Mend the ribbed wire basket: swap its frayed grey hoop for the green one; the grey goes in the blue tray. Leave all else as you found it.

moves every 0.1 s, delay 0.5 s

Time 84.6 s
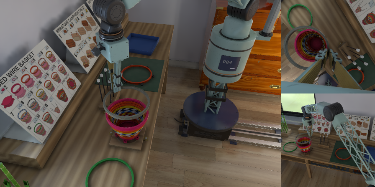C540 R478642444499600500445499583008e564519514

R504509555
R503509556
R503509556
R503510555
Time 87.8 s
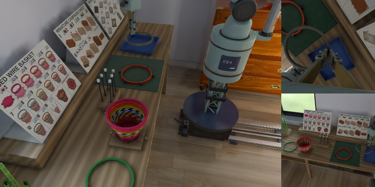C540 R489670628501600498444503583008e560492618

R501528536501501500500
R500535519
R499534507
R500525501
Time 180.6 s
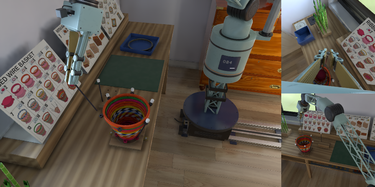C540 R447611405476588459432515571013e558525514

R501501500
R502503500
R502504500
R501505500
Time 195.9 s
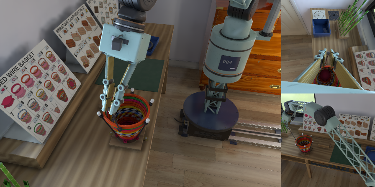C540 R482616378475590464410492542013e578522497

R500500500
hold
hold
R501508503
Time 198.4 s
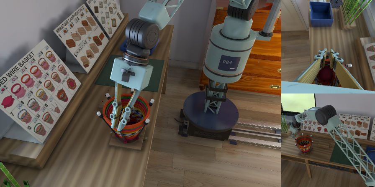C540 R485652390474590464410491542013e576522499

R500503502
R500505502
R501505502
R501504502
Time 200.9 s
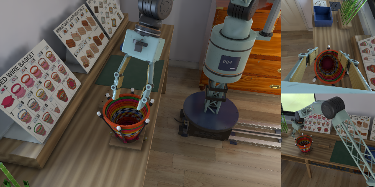C540 R497628405473589463410490543104e590497517

hold
hold
hold
hold
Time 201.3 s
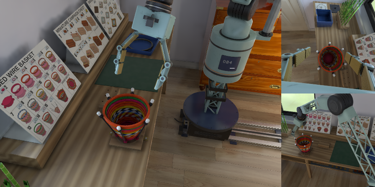C540 R504613414473589464410491543162e598487525

hold
hold
hold
hold
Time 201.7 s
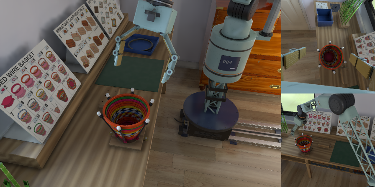C540 R505612415474590465410491543176e597487525

hold
hold
hold
hold
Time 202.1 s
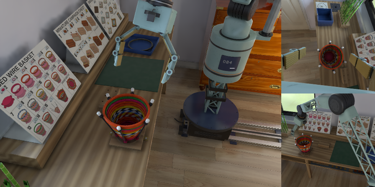C540 R505612415474590465410491543176e597488525

hold
hold
hold
hold
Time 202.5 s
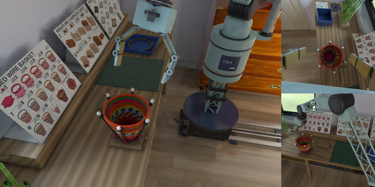C540 R505612415474590465410491543176e597488525

done
